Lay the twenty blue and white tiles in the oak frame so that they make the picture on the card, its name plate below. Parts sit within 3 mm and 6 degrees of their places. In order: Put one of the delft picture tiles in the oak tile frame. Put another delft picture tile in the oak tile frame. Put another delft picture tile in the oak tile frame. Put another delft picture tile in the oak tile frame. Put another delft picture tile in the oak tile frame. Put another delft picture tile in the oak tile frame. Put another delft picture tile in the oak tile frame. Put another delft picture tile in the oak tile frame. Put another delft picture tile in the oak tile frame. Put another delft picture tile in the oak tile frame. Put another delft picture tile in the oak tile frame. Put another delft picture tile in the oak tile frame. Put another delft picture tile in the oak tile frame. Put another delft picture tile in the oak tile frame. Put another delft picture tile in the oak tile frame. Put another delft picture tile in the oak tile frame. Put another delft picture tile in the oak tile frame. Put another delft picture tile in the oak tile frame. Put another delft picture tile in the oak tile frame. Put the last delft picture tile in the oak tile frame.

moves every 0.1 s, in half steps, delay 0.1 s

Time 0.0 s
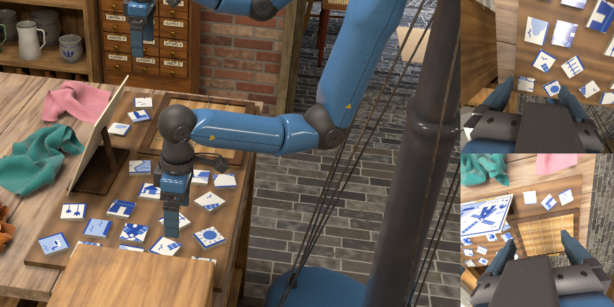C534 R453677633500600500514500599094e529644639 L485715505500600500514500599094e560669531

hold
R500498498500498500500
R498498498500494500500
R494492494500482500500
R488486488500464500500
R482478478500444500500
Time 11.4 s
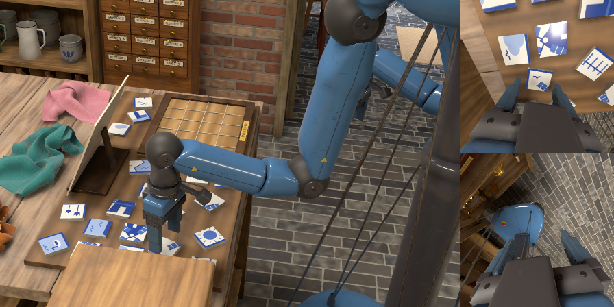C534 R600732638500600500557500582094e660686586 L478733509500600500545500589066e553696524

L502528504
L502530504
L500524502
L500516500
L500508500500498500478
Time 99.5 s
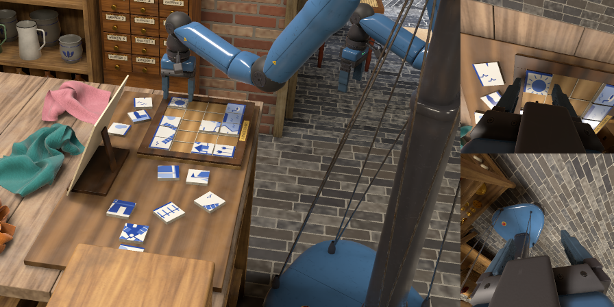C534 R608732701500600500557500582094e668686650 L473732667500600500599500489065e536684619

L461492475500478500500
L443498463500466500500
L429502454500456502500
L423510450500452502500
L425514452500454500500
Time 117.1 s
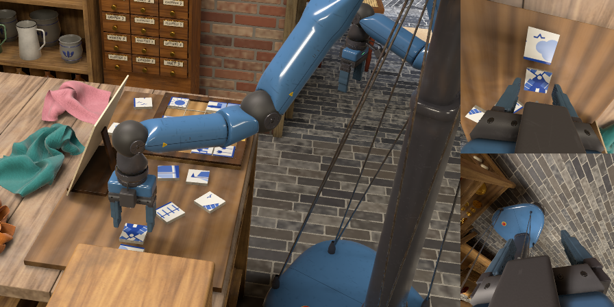C534 R608732701500600500557500582094e668686650 L460735522500600500401500514066e528680563

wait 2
L500510498
L500520498
L500522498
L500518498
L500512500
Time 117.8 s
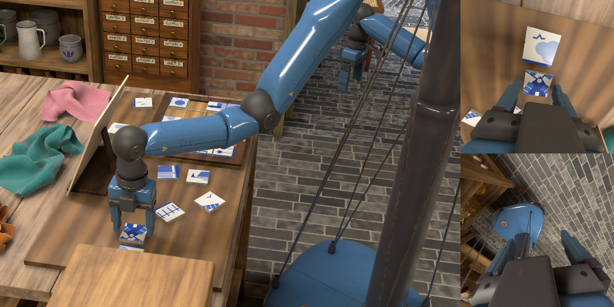C534 R608732701500600500557500582094e668686650 L460739522500600500401500514066e528680562

L500504500500500500478
hold
hold
hold
L500498500
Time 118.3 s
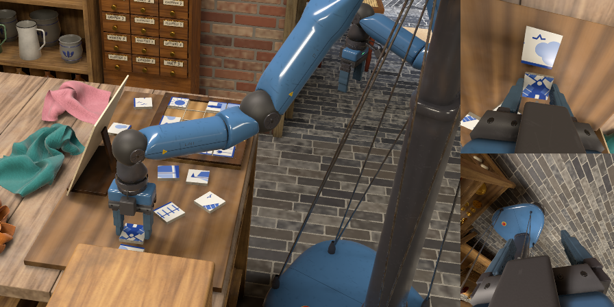C534 R608732701500600500557500582094e668686650 L460740521500600500401500514054e528680562

L500484500
L500470502
L500464506498502500500
L504466514500506500500
L509474534500514500500
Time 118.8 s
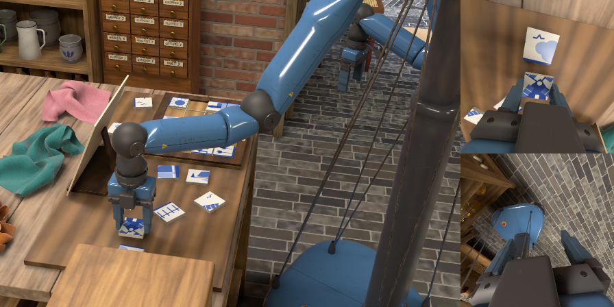C534 R608732701500600500557500582094e668686650 L460734522500600500401500515054e529681563

L513486558500526500500
L520496586500538500500
L524498609500548498500
L529500625500556498500
L529500631502558500500
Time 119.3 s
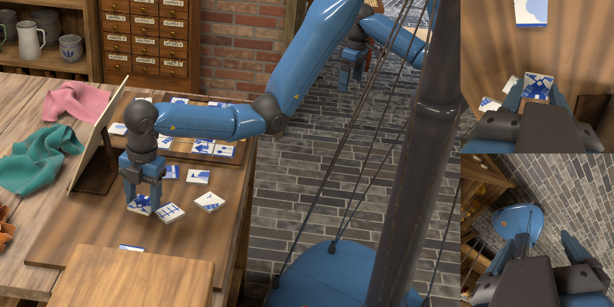C534 R608732701500600500557500582094e668686650 L465731544500600499412500547054e538689576

L531500633502560500500
L531500633500560500500
L531500633500560500500
L529500633502560498500
L529500633502560498500
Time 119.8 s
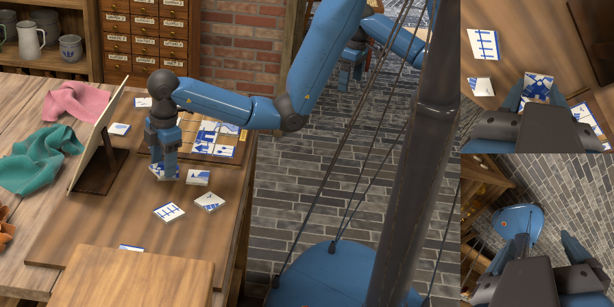C534 R608732701500600500557500582094e668686650 L473731580499600499451500587054e551694589

L529502633502558500500
L527500629502556500500
L527500619502554500500
L522502598500544500500
L516504572500532500500
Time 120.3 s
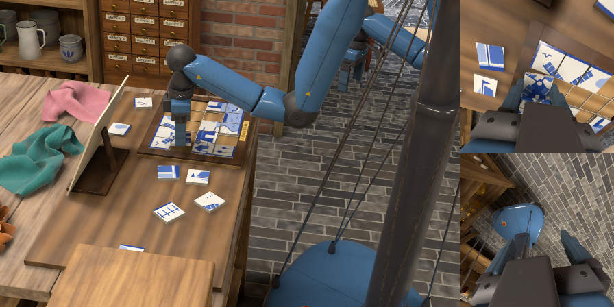C534 R608732701500600500557500582094e668686650 L480731612500600500497500600054e555695594

L507506544502518500500
L502506520502508500500
L500506506
hold
L500502500
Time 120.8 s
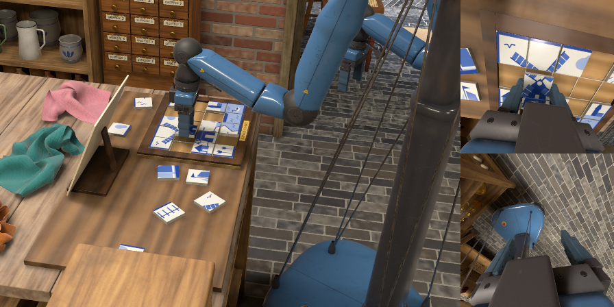C534 R608732701500600500557500582094e668686650 L483733622500600500514500599054e555695596

hold
hold
hold
hold
L500506500
L498514500500502500500
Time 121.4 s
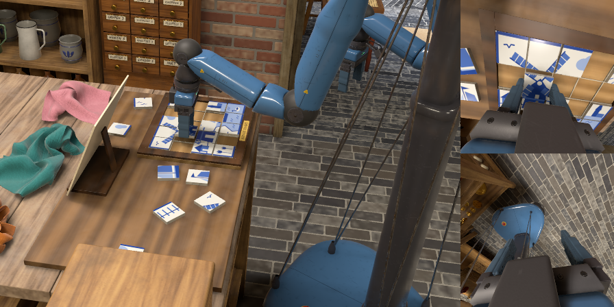C534 R608732701500600500557500582094e668686650 L483733622499600500513500599054e556695596

L500516500
L500514500
L500508502
L500504500500500500512
hold
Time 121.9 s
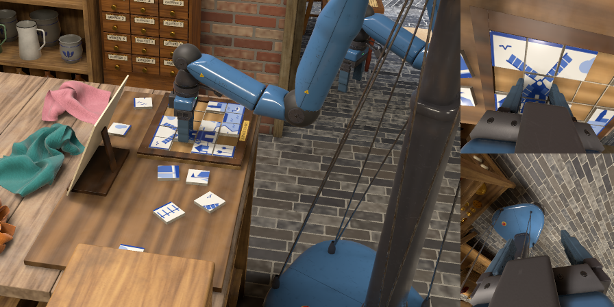C534 R608732701500600500557500582094e668686650 L482737623500600500514500599054e556695596

hold
hold
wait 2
L500498500
L500490500
L500480500
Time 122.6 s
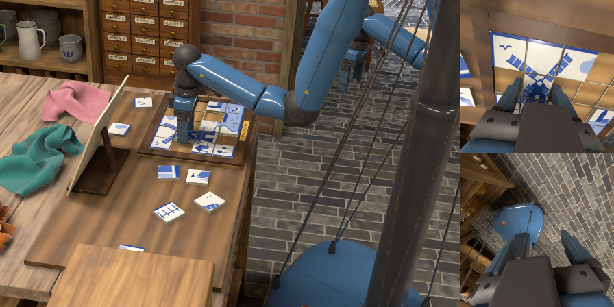C534 R608732701500600500557500582094e668686650 L482736622500600500514500599066e556695596

L500476496
L498478490
L493484470
L489492448
L486496420
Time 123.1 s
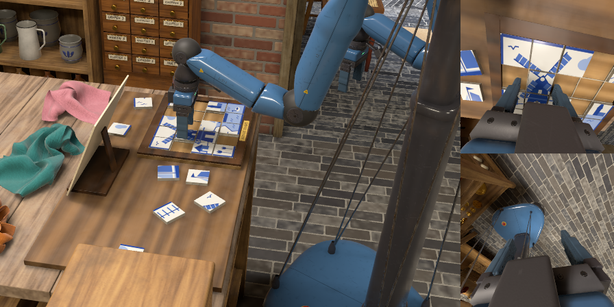C534 R608732701500600500557500582094e668686650 L481731618499600500514500599066e555695595

L482498398
L478500386500502500500
L475500381
L475500379498502500500
L477500378
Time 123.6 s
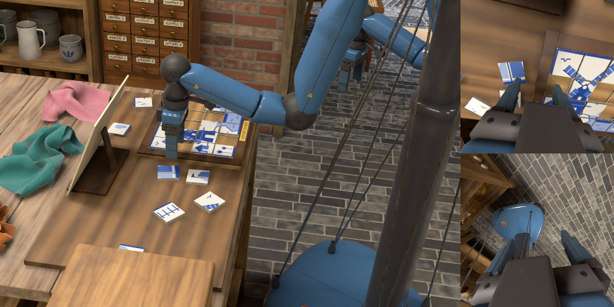C534 R608732701500600500557500582094e668686650 L476731589500600501515499599066e552695589

L477500378
L475500377
L475500377498502500500
L475500377
L475498377
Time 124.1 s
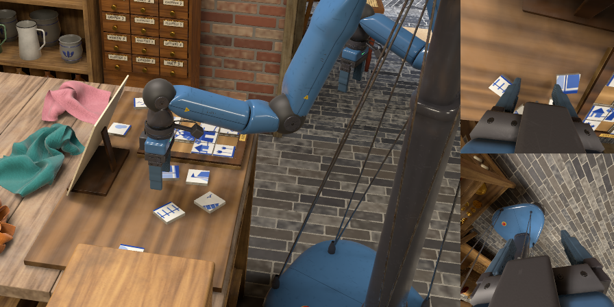C534 R608732701500600500557500582094e668686650 L469731556500600500517500599066e542691578

L475498377498502500500
L475500379
L475502379
L475508383
L478516392500502502500
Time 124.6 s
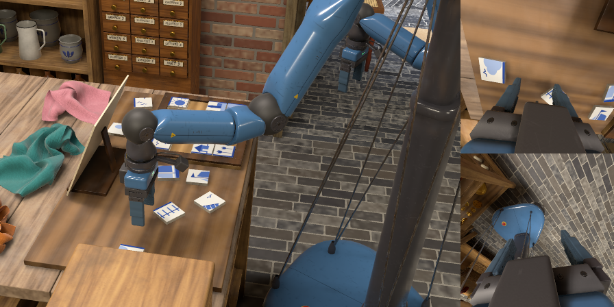C534 R608732701500600500557500582094e668686650 L463732522500600500518500598066e529680562

L482516412
L487510436
L491504462498500500500
L496500482
L498500494
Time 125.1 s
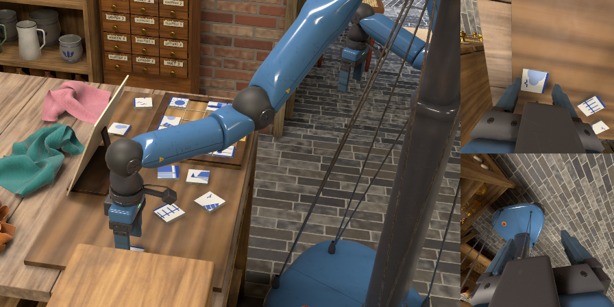C534 R608732701500600500557500582094e668686650 L459735504500600501519499598066e523671552

hold
hold
hold
hold
L500508500
L500518498
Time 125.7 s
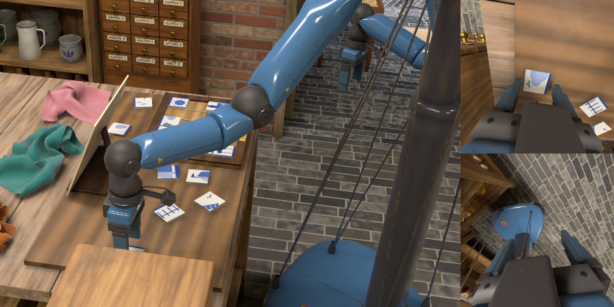C534 R608732701500600500557500582094e668686650 L459735504500600500519500598066e523671552

L500520498
L500516498
L500510500
L500504500500500500478
hold
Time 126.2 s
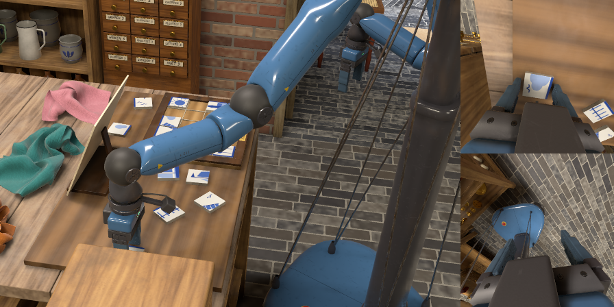C534 R608732701500600500557500582094e668686650 L459739503500600500518500598066e522671551

L500500500
hold
hold
hold
L500498500
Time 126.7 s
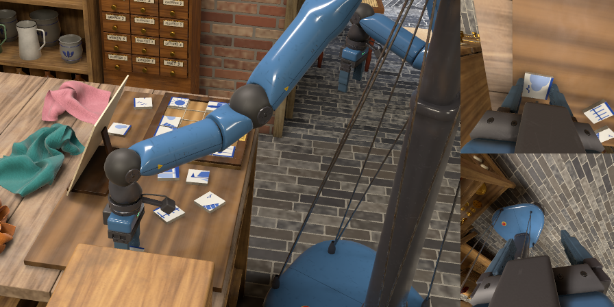C534 R608732701500600500557500582094e668686650 L459740503500600500519500598054e522670551

L500484500
L500470502
L500466506
L502466512500496500500
L505474530500490500500
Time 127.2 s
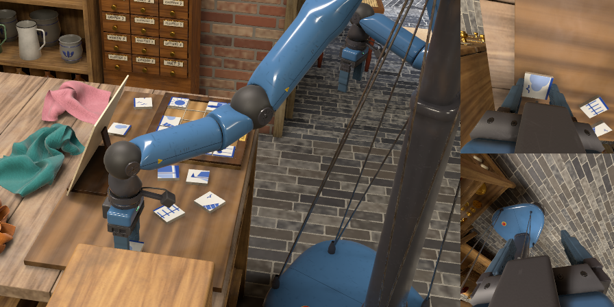C534 R608732701500600500557500582094e668686650 L459734504500600500518500598054e523672552

L505486554500484500500
L506496582500476500500
L508498604500468500500
L511500618500464500500
L511500624502462500500
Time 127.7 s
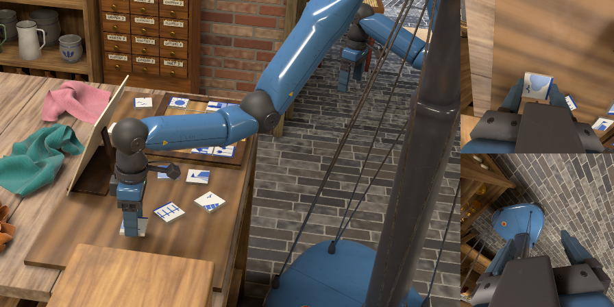C534 R608732701500600500557500582094e668686650 L461731525499600499496501600054e531683566

L511500626502462498500
L511500626502460498500
L511500626502460500500
L511500624502462500500
L511500626500462500500
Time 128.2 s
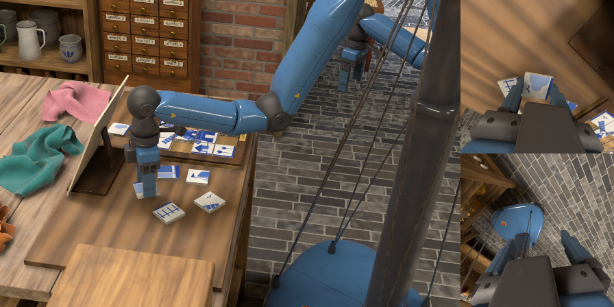C534 R608732701500600500557500582094e668686650 L464731559500600500460500592054e540690581

L511500626500460500500
L511500626502460500500
L509500626502462500500
L509500624502462500500
L511500624502460500500
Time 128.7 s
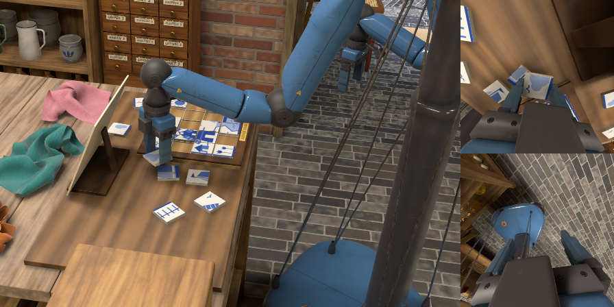C534 R608732701500600500557500582094e668686650 L467731593500600499430500571054e544692592

L511500626502460500500
L509500626502462500500
L509500626502462500500
L509500626500460500500
L509500620500462500500
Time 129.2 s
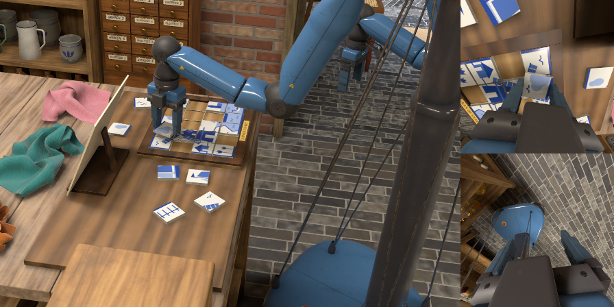C534 R608732701500600500557500582094e668686650 L470731627500600500409500541054e543691602

L506498612502466500500
L506500590502472500500
L505502566502480500500
L503504540502488502500
L500506518500494500500
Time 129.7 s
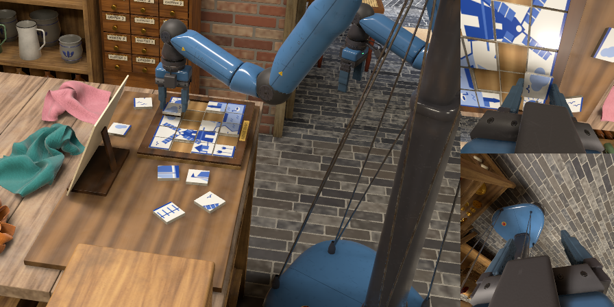C534 R608732702500600500557500582094e668686650 L472731651500600500401500517054e539688611

L500506506
L500504502
hold
hold
hold
hold
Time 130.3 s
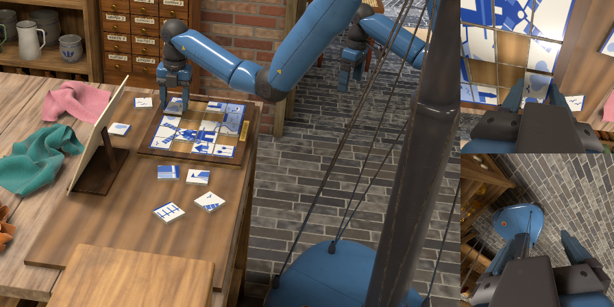C534 R608732701500600500557500582094e668686650 L472733653500600500401500514054e539687612

hold
L498506498
L498512498
L500514498
L500512500
L500506500
L500502500500500502512
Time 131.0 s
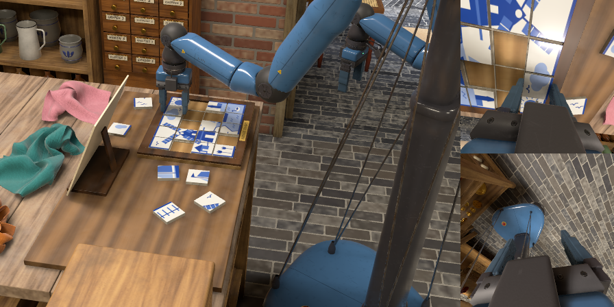C534 R608732701500600500557500582094e668686650 L472736653500600500401500514054e539687611

hold
hold
hold
hold
hold
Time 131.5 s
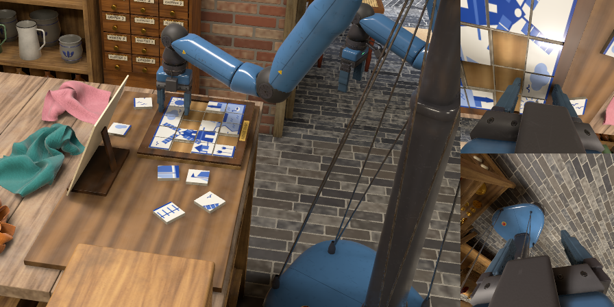C534 R608732701500600500557500582094e668686650 L472736653500600500401500514066e539688611

L500498500
L500490500
L500482500
L496480498
L490482492
L470486481
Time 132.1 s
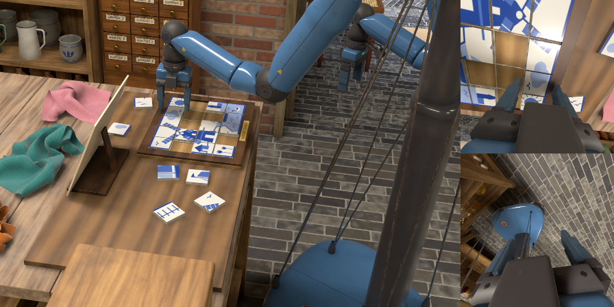C534 R608732701500600500557500582094e668686650 L471733653500600500401500514066e538687612

L449492469500502500500
L425496456500506500500
L405500444500508500500
L395510436500508500500
L399516438500506500500
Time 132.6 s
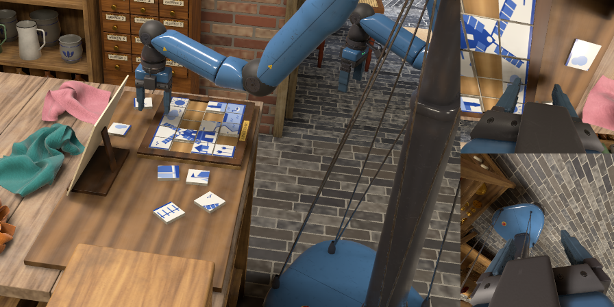C534 R608732701500600500557500582094e668686650 L452732642500600500402500518066e523679610

L417514450500504500500
L439510463500504502500
L463506477
L484502490
L494498498
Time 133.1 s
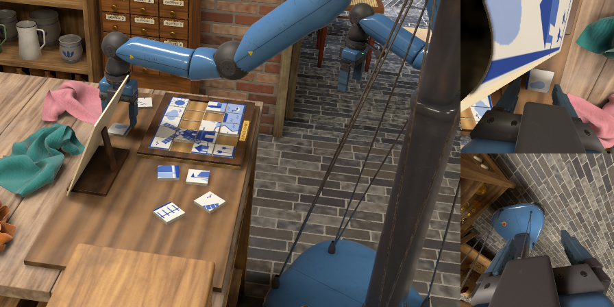C534 R608732701500600500557500582094e668686650 L435735631500600500402500522066e511670608

L500498500500502500500
L500500500
hold
hold
hold
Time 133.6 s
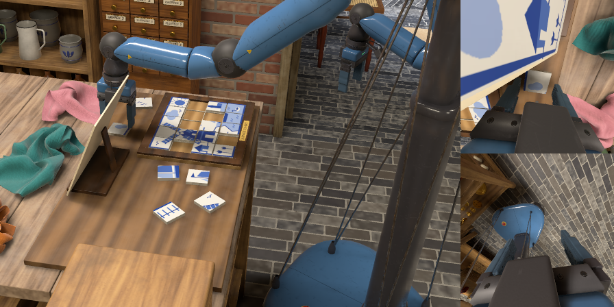C534 R608732701500600500557500582094e668686650 L435735631500600500403500523066e511670608

L502510500
L502520500
L502520500
L500516500
L500510500
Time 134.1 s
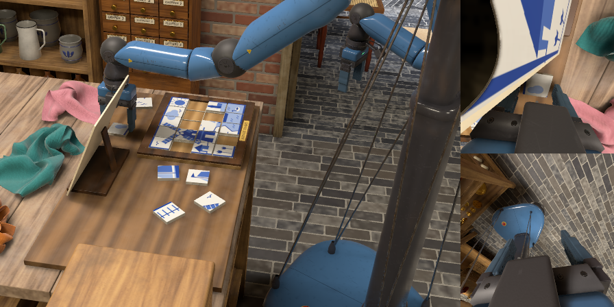C534 R608732701500600500557500582094e668686650 L435739631500600500403500523066e511669608

L500504500500500500478
hold
hold
hold
hold
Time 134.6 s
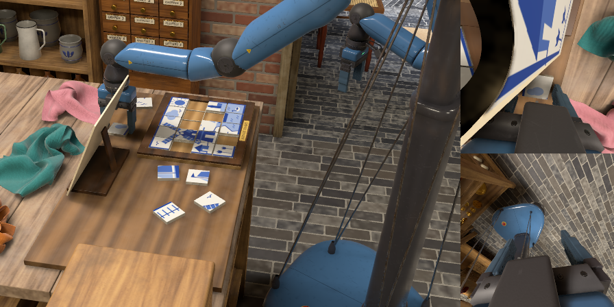C534 R608732701500600500557500582094e668686650 L435740631500600500403500523055e511669608

hold
L500498500
L500484500
L500470500
L504466500500504500500
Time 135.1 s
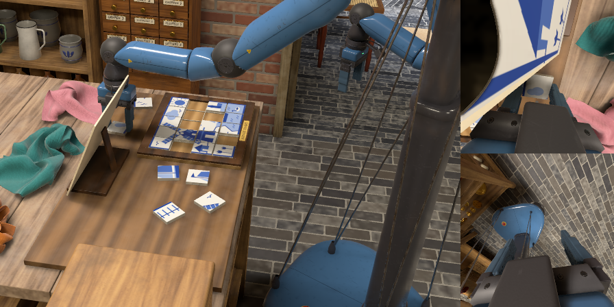C534 R608732701500600500557500582094e668686650 L435737631500600500403500523054e511669608

L512468502500510500500
L530476507500524500500
L548486507498542500500
L574494494498562500500
L593498476498580500500
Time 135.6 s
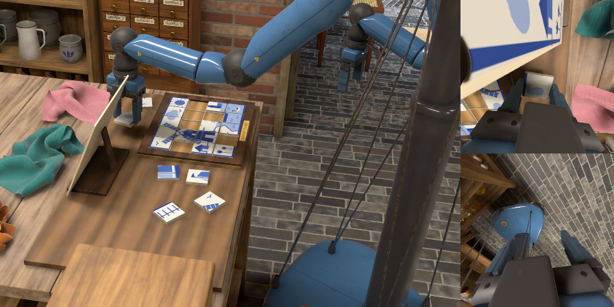C534 R608732701500600500557500582094e668686650 L443731632499600499411500546054e517675608

L605500452500594500500
L607500432500598498500
L600502424500596496500
L592502428498590498500
L573504440498572498500
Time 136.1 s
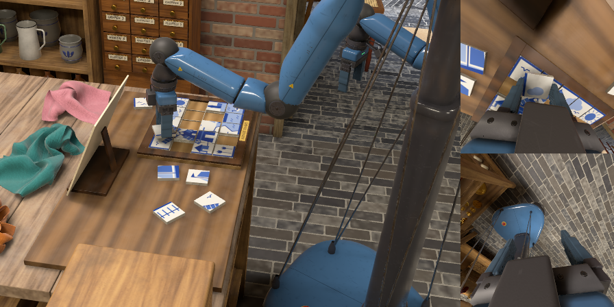C534 R608732701500600500557500582094e668686650 L473731615499600500486499599054e548693596

L555506457498552498500
L531506473500532498500
L514506488500516498500
L504506496
L502506498
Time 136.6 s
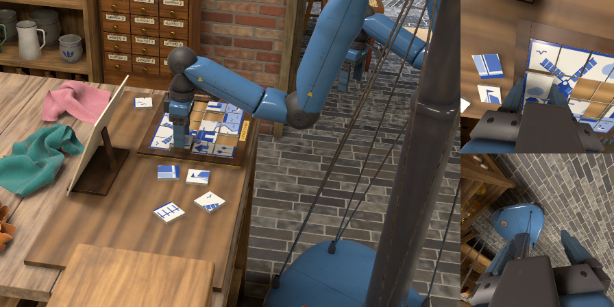C534 R608732701500600500557500582094e668686650 L481732608500600500514500599054e556695593

hold
L500500500
hold
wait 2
L500506500
L500510500
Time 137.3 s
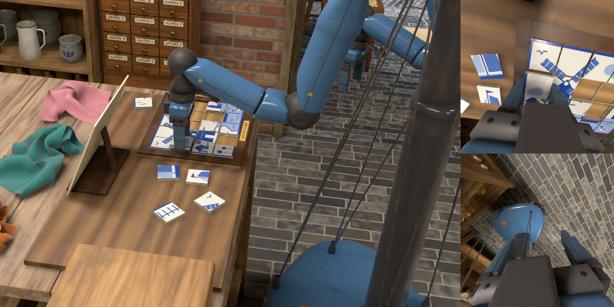C534 R608732701500600500557500582094e668686650 L481733608500600500514500599054e556695593

L500510500
L500508500
L502506500
L500502500500502500512
L500500500
